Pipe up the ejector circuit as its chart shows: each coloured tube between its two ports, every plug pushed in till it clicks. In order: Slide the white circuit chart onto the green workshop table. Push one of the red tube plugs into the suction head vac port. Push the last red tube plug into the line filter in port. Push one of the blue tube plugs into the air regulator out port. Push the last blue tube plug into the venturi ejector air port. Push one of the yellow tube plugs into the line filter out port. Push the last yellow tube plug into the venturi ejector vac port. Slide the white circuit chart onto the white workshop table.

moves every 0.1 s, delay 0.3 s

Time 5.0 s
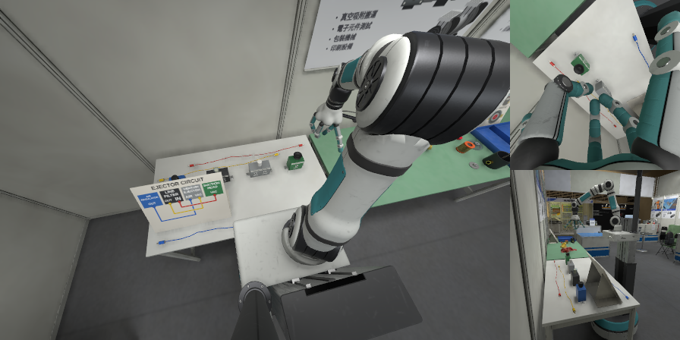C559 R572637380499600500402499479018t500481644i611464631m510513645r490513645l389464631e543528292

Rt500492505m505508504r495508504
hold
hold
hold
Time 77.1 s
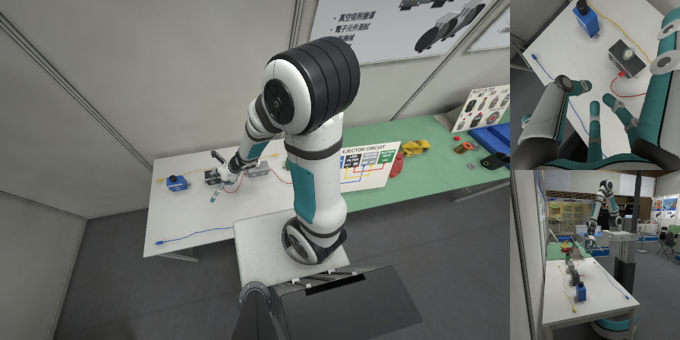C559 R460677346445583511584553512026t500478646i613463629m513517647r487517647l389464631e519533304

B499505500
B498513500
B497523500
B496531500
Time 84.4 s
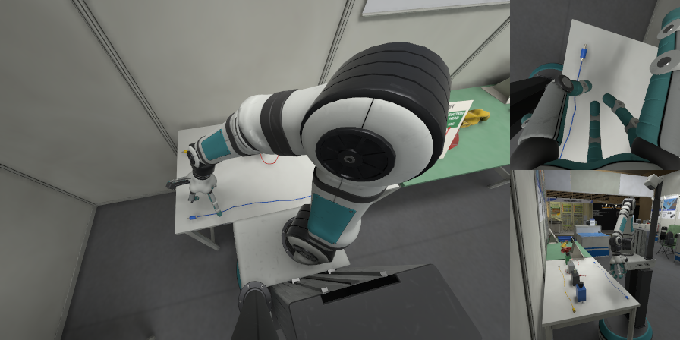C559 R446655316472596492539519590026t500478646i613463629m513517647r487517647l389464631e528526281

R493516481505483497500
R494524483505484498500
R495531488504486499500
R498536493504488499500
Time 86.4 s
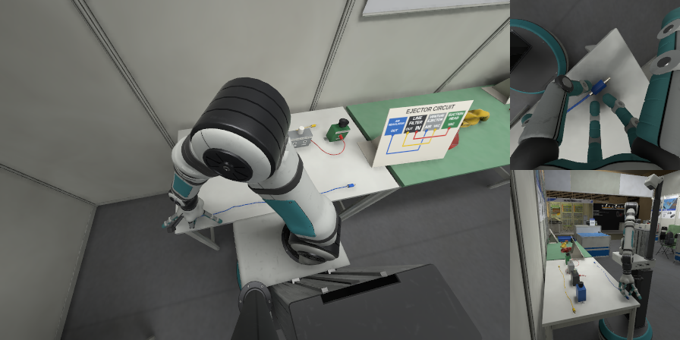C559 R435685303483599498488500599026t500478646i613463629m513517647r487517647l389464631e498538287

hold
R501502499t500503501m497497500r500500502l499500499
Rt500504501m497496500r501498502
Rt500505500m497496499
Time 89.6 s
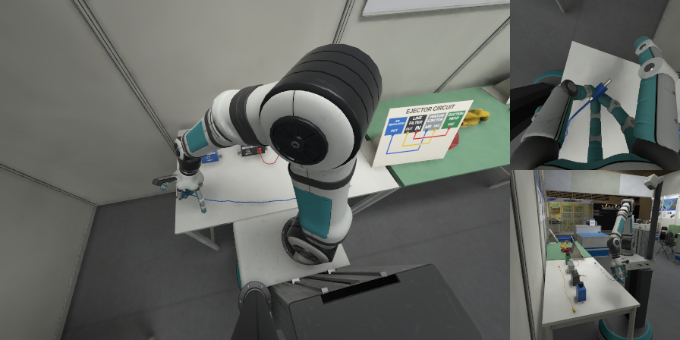C559 R435655319467593482538531587010t500487645i588472645m507511645r494511645l406469644e518529288

R510499526494516507500l503501501
R511500525495516507500
R513500524495516508500
R514500524496516508500
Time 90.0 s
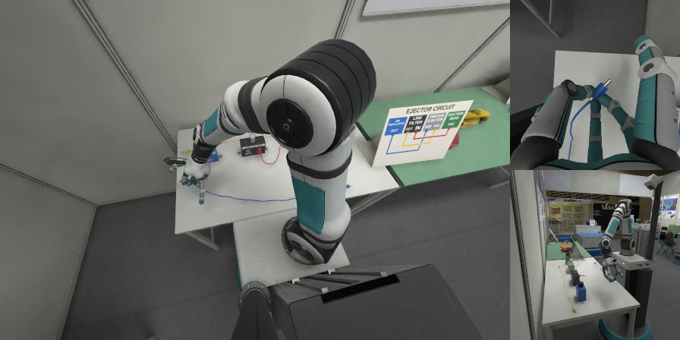C559 R436655331454587481555544571009t500488645i589471645m507511645r494510645l407470644e519530293

R515500524496516508500
R516501522496515509500
R517503521497516509500
R516506520498516509500t500524482i499500500m487480484r512482485l502501501
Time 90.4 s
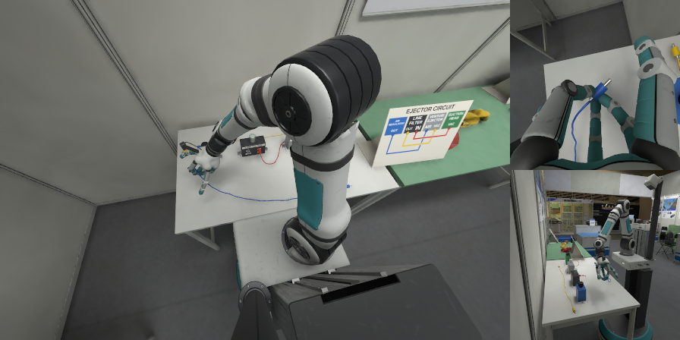C559 R441655343441579487564556552009t500488645i589471645m507511645r494510645l410471645e522531297

R514512517498516509500t500523484m487481485r511483486
R512518514498516509500
R510523511498514509500
R507528507499513507500t500526480i501500500m485479482r513480483l499500500
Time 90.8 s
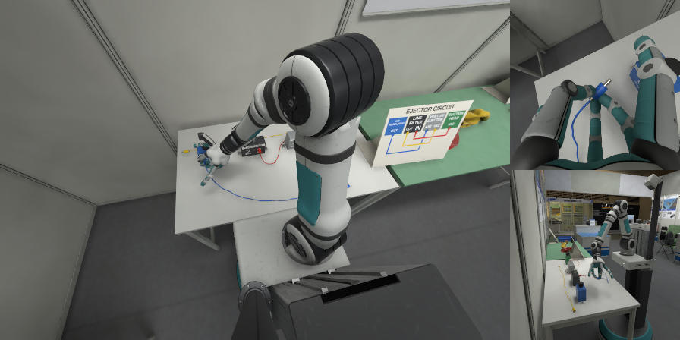C559 R447657353428570499566568533009t500488645i588471645m507511645r494511645l411471645e524532301

R504527503500510505500t500529477m484477480r514478481
R503521500501507504500
R502513499501504503500t500526480m485478482r513480483l501500500
R501505499500502501500t500521485i499500501m488482486r510484487l502500501
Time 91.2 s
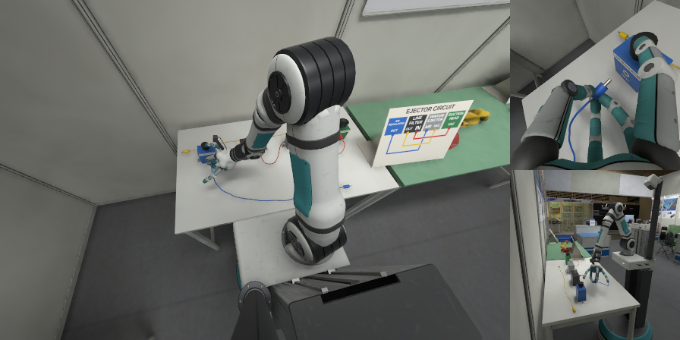C559 R451667359422561514562577516009t500488645i588471645m507511645r494511645l412472645e520537312

Rt500520486i499500500m489483487r510485488l501500500
hold
Ri500500499l499500500
R499499503
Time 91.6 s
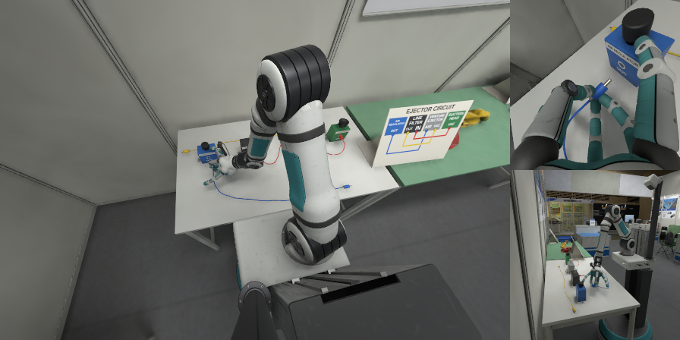C559 R452674359421557519560579512009t500488645i589471646m507511646r494511645l412472646e517541318

R496499508
R492501513499501500500
R489506517498501500500
R490510514497500500500
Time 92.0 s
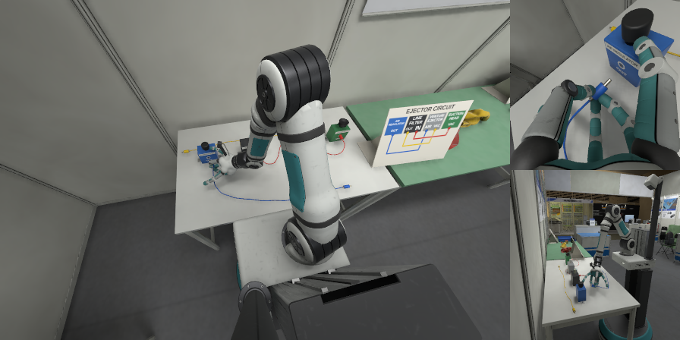C559 R451674360421558520560579512010t500488645i588471645m507511646r494511645l411471646e517542318

R493513507496499500500t500523483i499499501m487481485r511482486
R495511502493498499500t500526480m485479482r513480483l500500499
R497505500489496498500t500528478m484477480r514478481
R498502501487496497500i495505503
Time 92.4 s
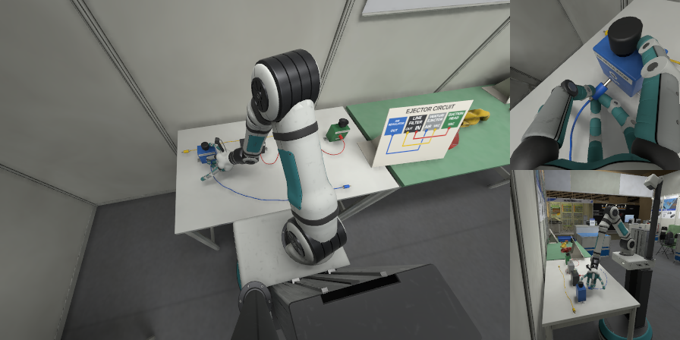C559 R447676367421558519560579509010t500488645i591472644m507511646r494511645l411471646e514545322

R499502501489497497500i495507504
Ri496509504
R499505500496499498500
R498505499499500499500
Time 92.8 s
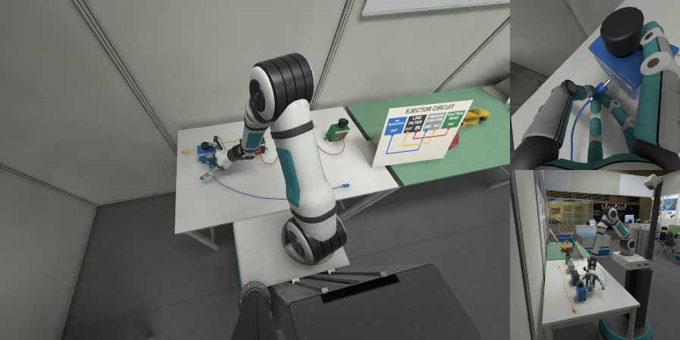C559 R445678368421560510561579502009t500488645i597461639m507511645r494511645l412471645e513548325

R498506499501500500500
R499506499502500500500
R500505498501500500500
R500504498499500500500
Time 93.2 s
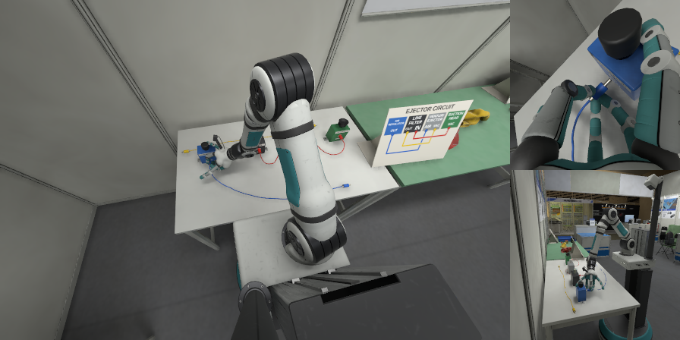C559 R445678368421561509561579502009t500488645i597460639m507511645r494511645l411471645e513548325

R501502498498500499500
hold
R501502499
R501502499
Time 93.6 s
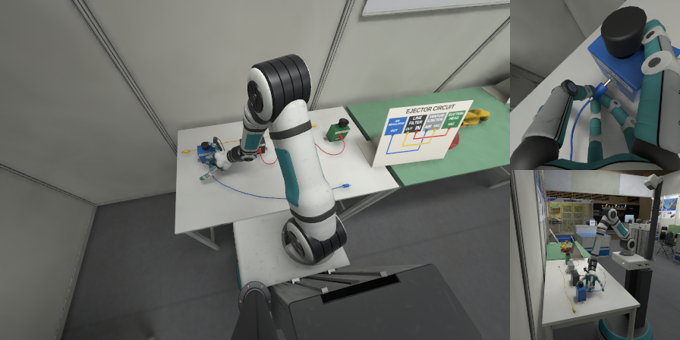C559 R444680368421559514560580506009t500488645i598461639m507511645r494511645l411471645e512548326

hold
R500503498
R500504498
R501504499i495508504
R501504499
hold
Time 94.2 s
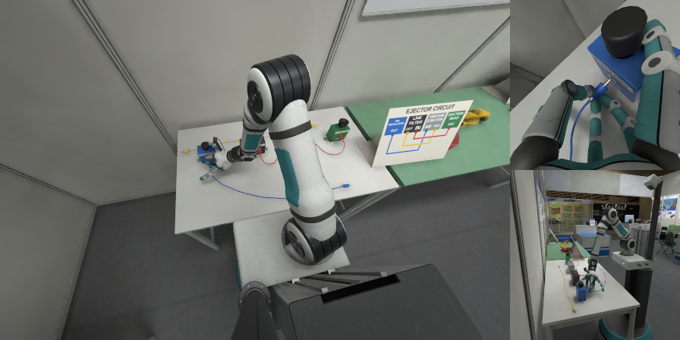C559 R444680368421560514561579507009t500488645i598461638m507511645r494511645l411471645e512548325

Ri496509504
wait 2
R500503501i497509504
R499503503495499499500
R499502505493499499500
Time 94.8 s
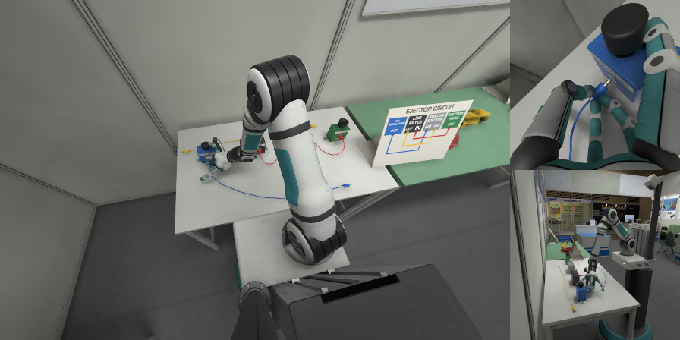C559 R444680368421559514561579507009t500488645i599460637m507511645r494511645l411471645e512549326

R500501506492499498500
R501500505493499498500
R501501506494499499500
R501501505495500499500
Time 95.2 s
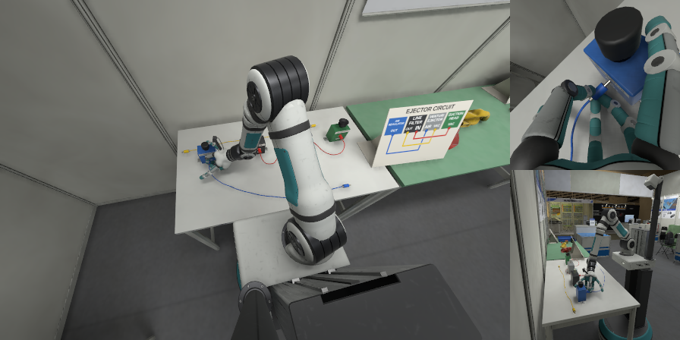C559 R444680370421560511561579505009t500488644i602461636m507511645r493511645l411471645e512549327

hold
hold
hold
R501503501
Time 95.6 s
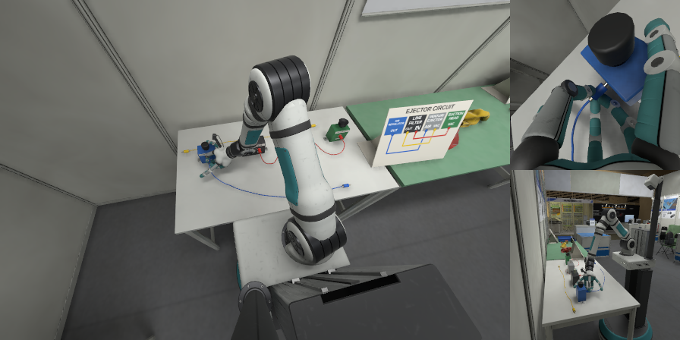C559 R444680371422562507562578502009t500488645i600462637m506511645r493510645l411471645e513550327

R501503499i496504503r515479481
R501503499497500500500t500521485i499503502m489482486r511484487l494498497
Rt500506496i506501497m497494496r503495497l485495492
Rt500495501i510500493m503503500r496503501l481494488
R501502500t500494502i509503495m504504501r496505502l485495489
Rt500495502i508502494m504504502r495505502l490496492
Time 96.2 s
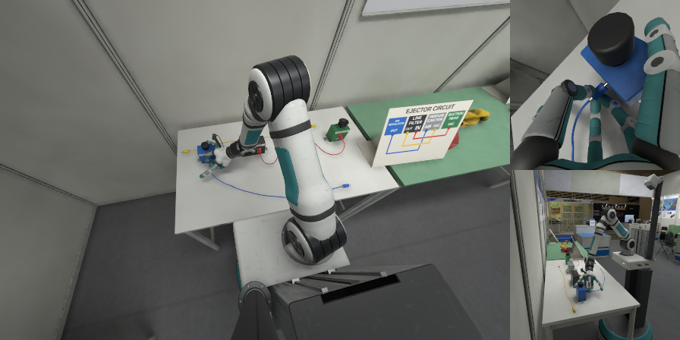C559 R444680371422562507562578502010t500487645i602461636m507511645r493510645l408470643e513549327

R502500499499500500500t500496501i505503497r497503501l494498495
R501498499502497500500t500499500i503503498m501501500r499501500
R500497499505495501500t500503500i500502500m499498500r501498500
R500497499504496501500t500505500i498501502m497496500r503496500
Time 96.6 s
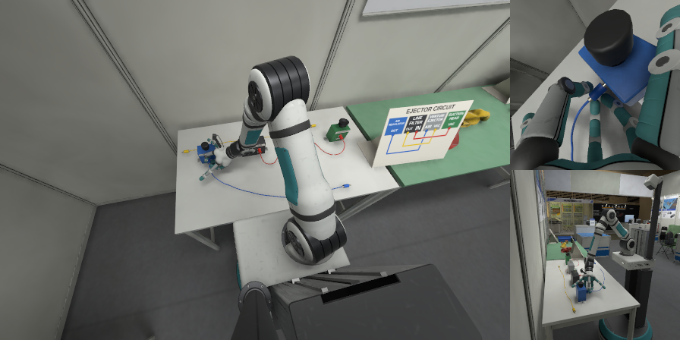C559 R444681371422562506562578501021t500481647i613461628m511515647r489515647l389464631e513550327

Rt500505500i499499500m497496500r503496500
Rt500505500m496495500r503496500
Rt500502500m500499499r503496500
Rt500502499m498497498r501499499
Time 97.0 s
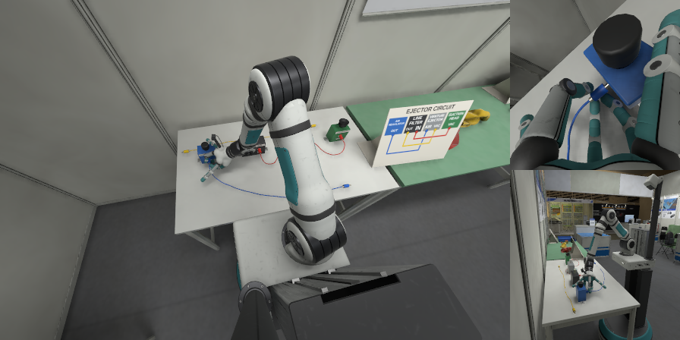C559 R443680371421562505562578508017t500484647i612464630m510514647r490513647l388464629e513550327

Rt500514491i501500499m492488491r508490492l502501502
Rt500526482i498501501m485479484r514482484l506502505
Rt500528479i495502504m484477481r515479482
R500499502t500523485i493503506m487481486r512483487l506502505
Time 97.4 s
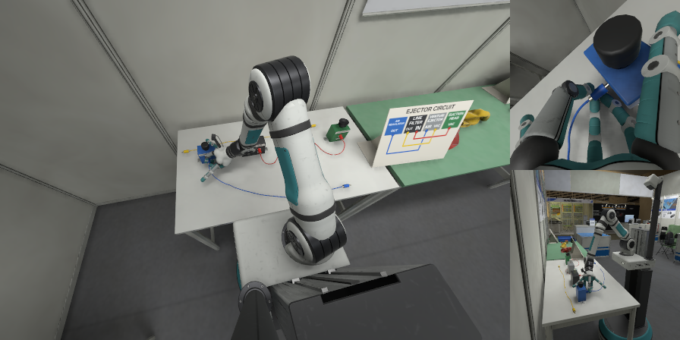C559 R443680371421562505562578508014t500485647i610464632m509513647r491511647l388464629e513550327

R499500504t500525482i493503506m486478484r514482485l506502505
R499500504t500528479m486476481r517480482l506502505
Rt500530476i494503504m484474479r518478479l506502504
R500500503l506502504
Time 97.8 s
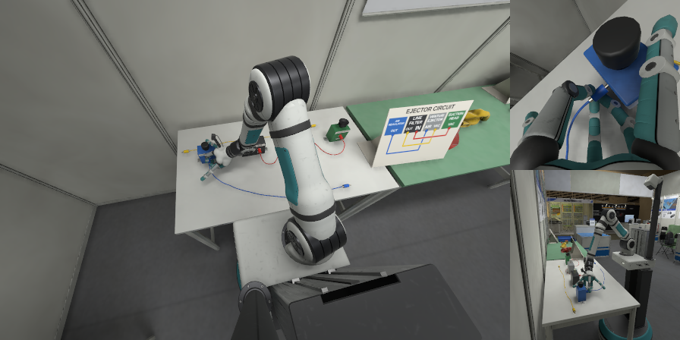C559 R443680371421561505562578508011t500487646i606465635m507512646r492510646l394466635e513550328

Ri495503504m485474478l507502504
Ri494503504l507502504
R500500504
R500501505r519478479l505501502
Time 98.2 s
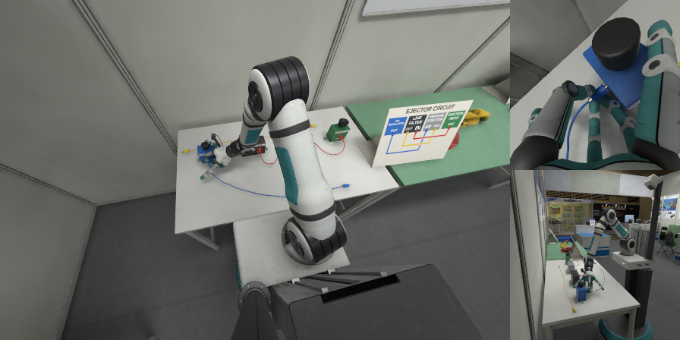C559 R443680372421561505562578509010t500488646i603466637m506512646r492510646l402468640e513550328

R500501506i494503504l504501502
R500500507
R499500507
R499500507i494504504m486474479
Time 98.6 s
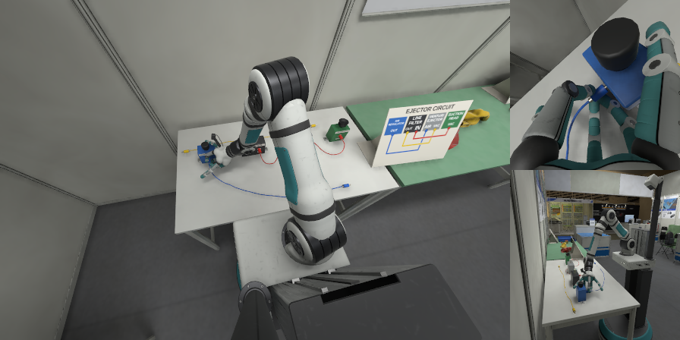C559 R443680372421561505562578509010t500487646i601466638m506512646r491510646l409470644e513551329

R498500508m484475478r518478479
R498501508
R499501507t500530476i494503504
R500501507
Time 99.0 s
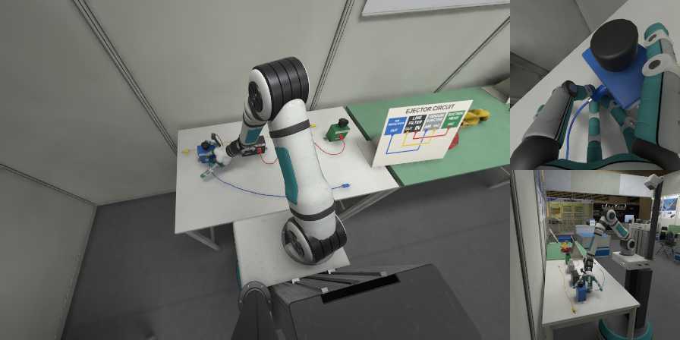C558 R443680373421561505562578509010t500488646i599466639m506512646r491509646l410471645e513551329

R500501508i494504504
R500501508
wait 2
R499501508
hold
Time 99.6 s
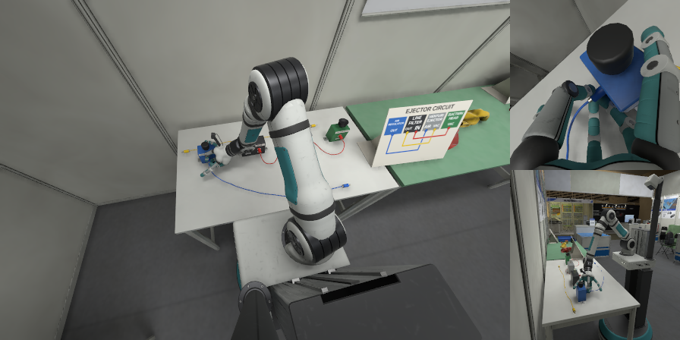C558 R443680374421561505561578509010t500487646i597467641m504512646r490509646l410471645e513551330

hold
R500501505
R501501501
R502501498
R502501496
R502501496
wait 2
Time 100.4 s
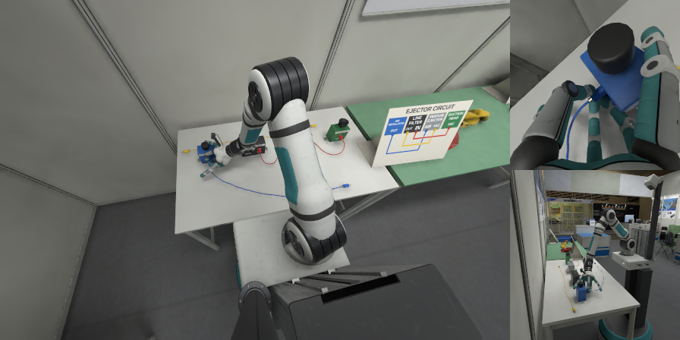C559 R443680373421561505561578509010t500487646i597467641m505512646r491509646l410471645e513551328

R502501498
R502501500t500524483i496503503m487480485r513483486
Rt500509495i498501501m495493496r505494496
Rt500499500i499500500m501500500r501500500
R501501499i499500500r500501500
Rt500500499m501500499
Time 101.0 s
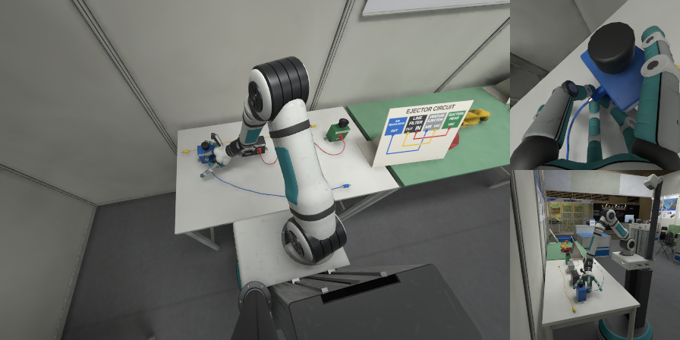C559 R443680372421561505562578509010t500487646i598467640m506512646r492509646l410471645e513550328

Rt500500499m501501499r500501499
Rt500498499i499502501m502503499r498502499
Rt500495500i505501498m505505500r497506500l492498496
Rt500494500i507501496m507505501r497506501l487496492
Rt500497501i512500492m509505502l487496492
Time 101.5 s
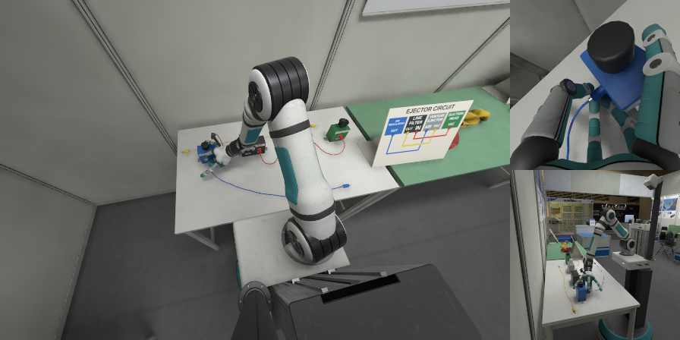C559 R443680372421562505562578508014t500484646i598465639m506513646r491511646l410471645e513551328

Ri511499492m509504502l487496491
Ri509498493m509503502l489496492
Ri503498497m509502503l492497493
Rm509502503
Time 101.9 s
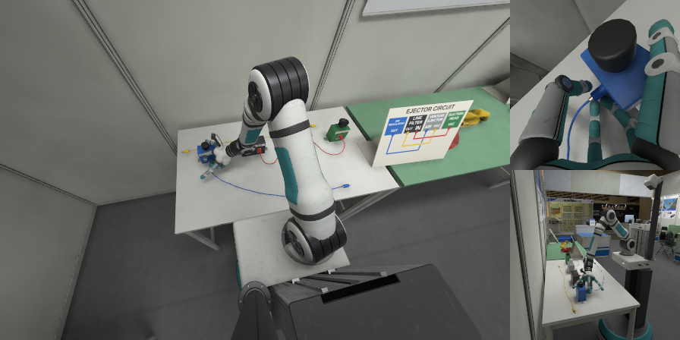C559 R443680372421562505562578508024t500479646i605466635m508517645r488516646l400467639e513551328

Rm510502503l497499497
R502498502
R505494501
R509488500m509501502l497499497
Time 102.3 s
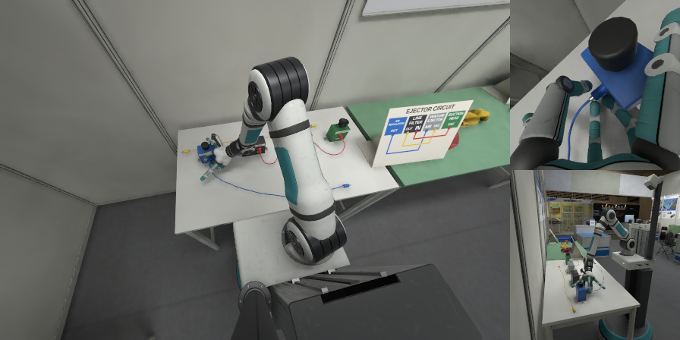C559 R443680372421562505562578508026t500479647i612464630m510518646r487517646l390464632e513551328

R510479498
R510471496m507499501
R507460495m504499501
R504451494m497499500
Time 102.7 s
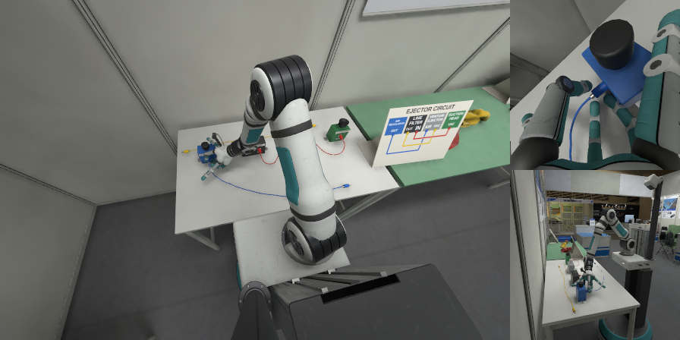C559 R445678372421562505562578507028t500479647i611464631m514519647r487517646l389464631e515549327

R503446495m493499499
R505447497500501499500m494499498
R518454497498504497500
R532463495496508496500m498499499
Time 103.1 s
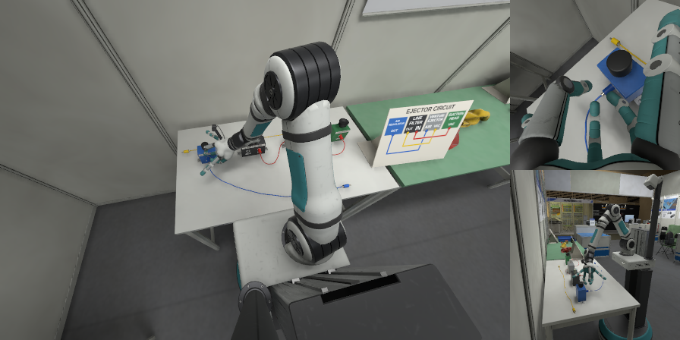C559 R447662370421561505562578508030t500479647i611464631m519518649r487517646l389464631e521538315

R543476492495511494500
R550489490495513493500
R553496490494514492500
R553499491494514492500
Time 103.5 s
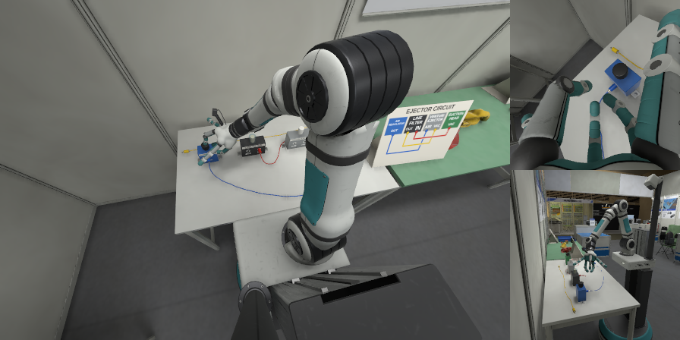C559 R455641368424565509565576501026t500479647i611464631m513517647r487517646l389464631e531529296

R553500491494514492500
R553500491494514492500
R554500491494514491500
R554500491494514491500
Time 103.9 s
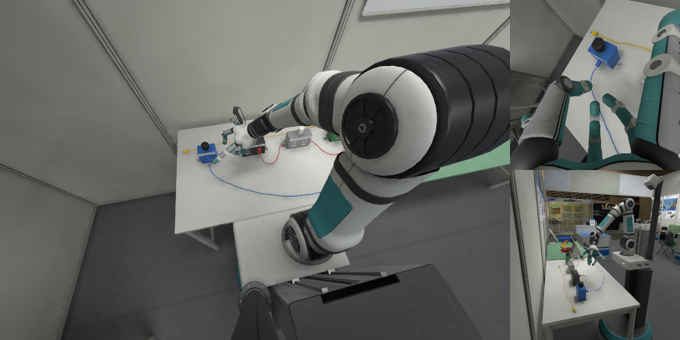C559 R477639365435573518571568481026t500479647i611464631m512517646r487517646l389464631e539525280

R553500491494514492500
R553500491494514492500
R553501491494514491500
R553500491494514491500
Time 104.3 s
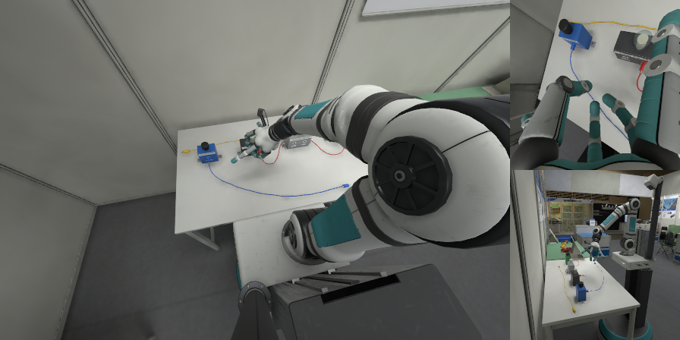C559 R501639361448582524572557460026t500479647i611464631m512517646r487517646l389464631e541525266

R553500492493514491500
R553501493493514491500
R553501493493514492500
R553500492494514492500
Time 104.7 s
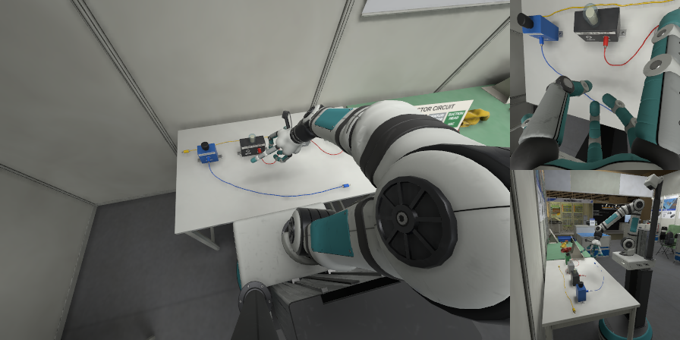C559 R525639357464589526567545441026t500479647i611464631m512517646r487517646l389464631e539527256

R553500491494514491500
R553500491494514491500
R553500491494514491500
R553500492493514491500
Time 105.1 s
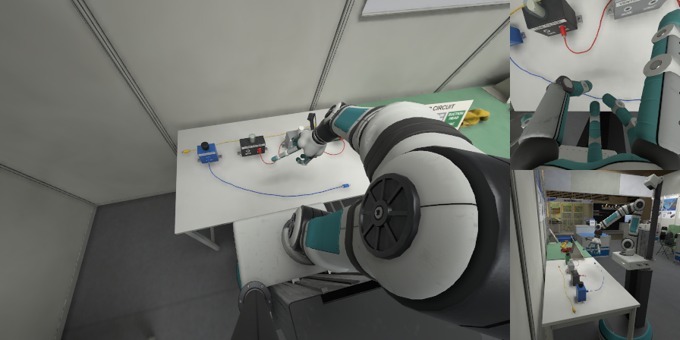C559 R548639354479595524556531424026t500479647i611464631m512517646r487517646l389464631e535527256

R553501492493514491500
R553501493494514492500
R553503493494514492500
R551507492494514491500
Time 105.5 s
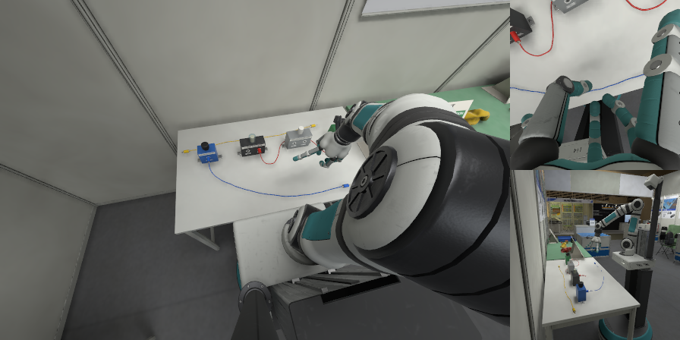C559 R572639349496598518541518411026t500479647i611464631m512517646r487517646l389464631e534526261

R544517493495512492500
R536527495496509494500
R524536497497506496500
R512542498498503498500
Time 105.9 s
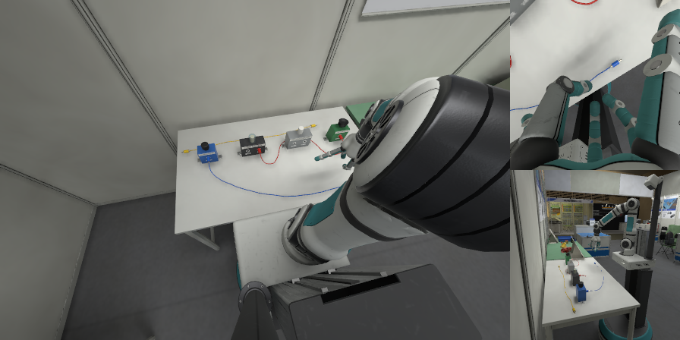C559 R595640346511599508522506403026t500479647i611464631m512517646r487517646l389464631e538525270

R504544499499501499500
R501544499
R499544499
R499541499
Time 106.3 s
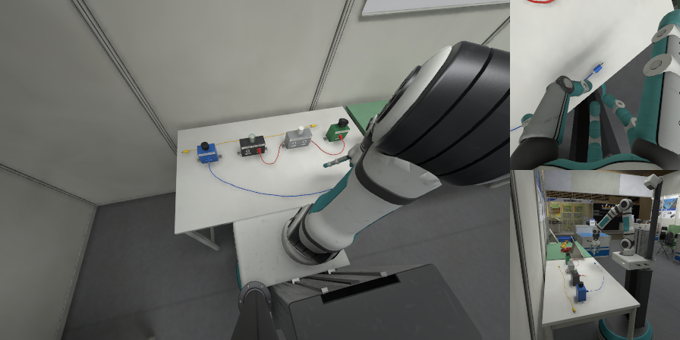C559 R607655344517599502513500401026t500479647i611464631m512517646r487517646l389464631e548526283

R499531500
R500520500
R500509499
R500502499
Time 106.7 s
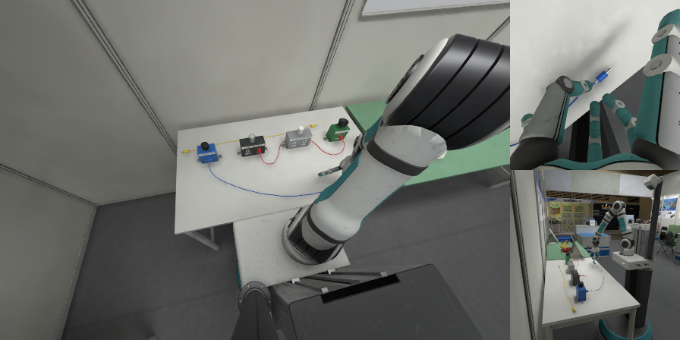C559 R607674344517599502512500401026t500479647i611464631m512517646r487517646l389464631e559530296

hold
hold
hold
hold
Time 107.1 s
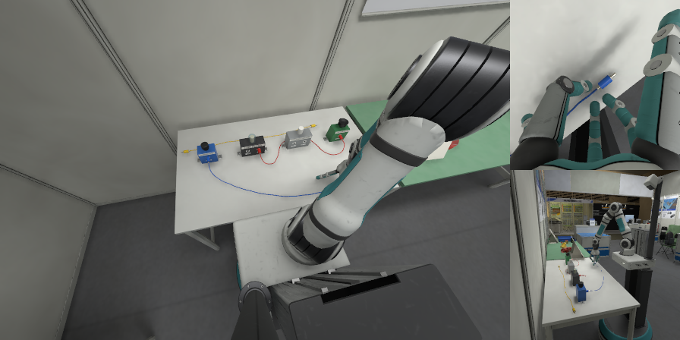C559 R607680344517599502512500401026t500479647i611464631m512517646r487517646l389464631e562532300

R499499500
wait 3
R504504497
R509508495
R510510495500501500500
R509511495
